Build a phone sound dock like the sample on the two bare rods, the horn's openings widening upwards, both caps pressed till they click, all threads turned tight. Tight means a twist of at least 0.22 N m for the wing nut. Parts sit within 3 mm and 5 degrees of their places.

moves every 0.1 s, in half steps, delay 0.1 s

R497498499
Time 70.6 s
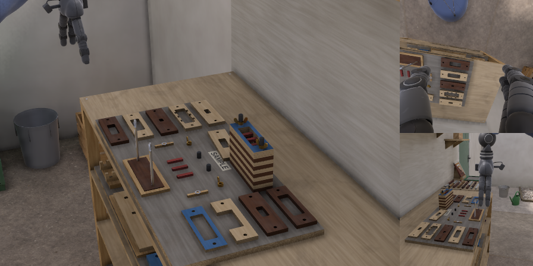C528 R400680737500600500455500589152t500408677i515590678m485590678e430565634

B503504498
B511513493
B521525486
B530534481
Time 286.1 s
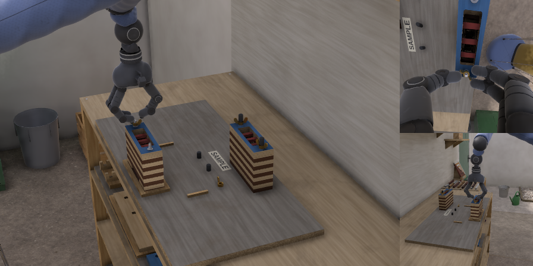C528 R449711676500600500416500446017t500479658i515519660m485519660e465573581

R502502506500412500500e497490508
R502516504500446500500
R498526501
R496520502
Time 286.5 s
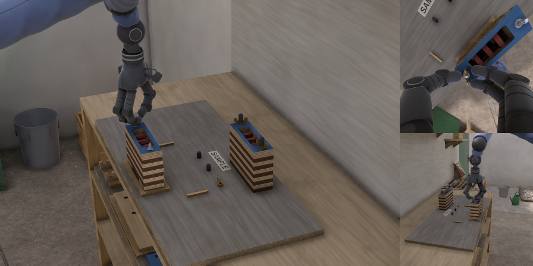C528 R450714677499600500453500412017t500479658i515519660m485519660e466573584

hold
hold
hold
hold
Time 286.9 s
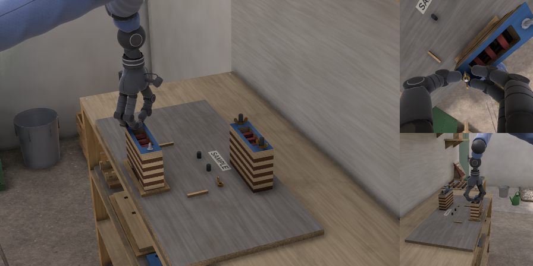C528 R450715677500600500452500412017t500479658i515519660m485519660e466574584

hold
R498496501
hold
hold
R496498502500506500500
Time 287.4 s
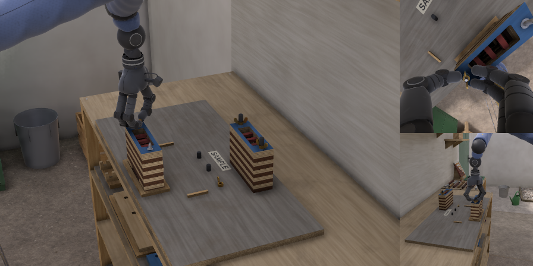C528 R450715677500600500452500412017t500479658i515519660m485519660e466574584

R494498500500538500500
R492500497500574500500e506516489
R491500495500594500500
R491498495500598500500
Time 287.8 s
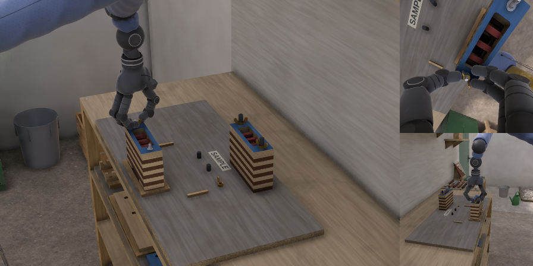C528 R449715676500600500419500441017t500479659i515519660m485519660e467576582

R490498497500598500500e509524490
R489498500500598500500t500501500e508520493
R490498502500598500500e509522494
R491498504500598500500e509524494
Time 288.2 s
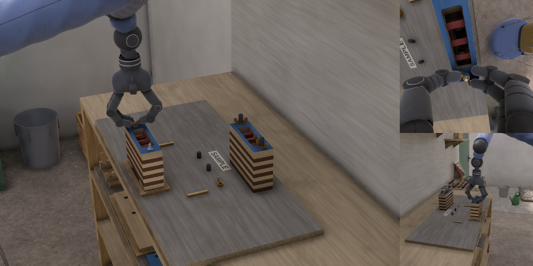C528 R448715676500600500400500508018t500479659i515519660m485519660e468580580

R489498505500598500500e507522497
R490498506501598502500m500499499e507522497
R492498507501598502500t500501500e507520497
R492500507500598500500e508522499
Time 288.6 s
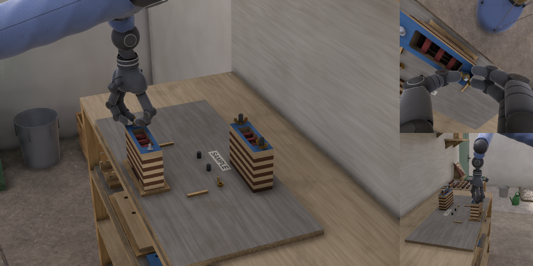C528 R446715677500600501430499571017t500479659i515519660m485519660e470584580

R492498507500598500500t500502499e507522501
R495498509500596500500e507522501
R497498510500598500500e508522499
R497498510500600500500e507522501
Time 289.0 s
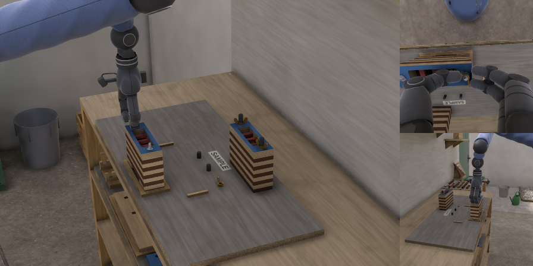C528 R446716678500600500494500600017t500479658i515519660m485519660e471588581

R497498510500600500500e506520500
R499498509500600500500e507522497
R501498508500602500500e507524497
R501496508500578500500e506516498
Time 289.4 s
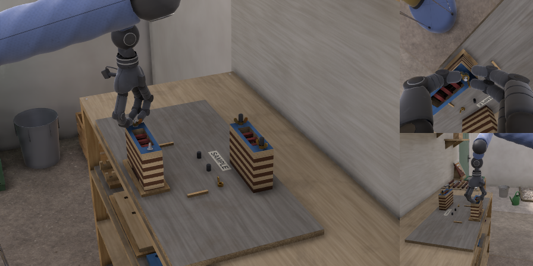C528 R446715679500600500562500578017t500479659i515519660m485519660e472591582

R499492503500504500500e500498494
R495486498500434500500e494484491
R493482494500402500500e492478490
R493482492499398498500e493478492
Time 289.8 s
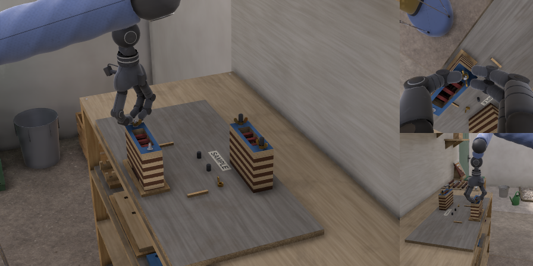C528 R446714679500600500539500592016t500480658i515519660m485519660e471589581

R493484494499400498500t500499500e493480494
R495486493500400500500e492480490
R500490494498402501500e494480490
R501492493500402500500e493484492
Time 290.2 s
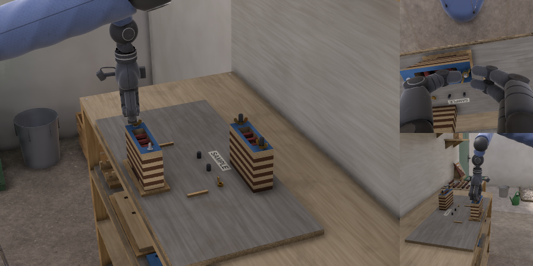C528 R446711677500600500468500595016t500480658i515519660m485519660e470583580

R500494496500402500500e494486491
R500498496499402498500
R503498497499404498500e496488495
R503498497500404500500
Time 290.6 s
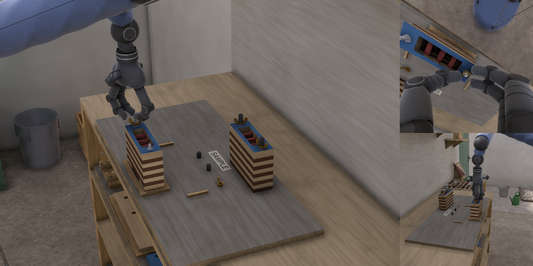C528 R447711676500600500414500551016t500480658i515519660m485519660e468580579

R504496498500402500500e494484496
R506498498499402498500
R505496502499404498500
R503498503499404498500e493486505
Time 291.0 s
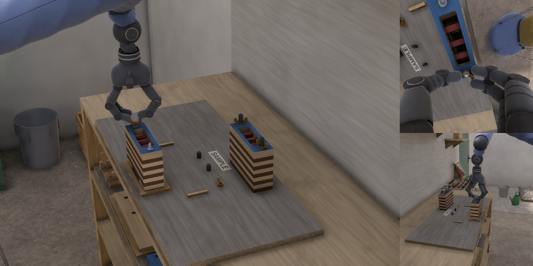C528 R448711676500600500401500483017t500480658i515519660m485519660e467577580

R504498505500402500500
R504498505500402500500e493484505
R504500505500402500500
R502506504499420498500
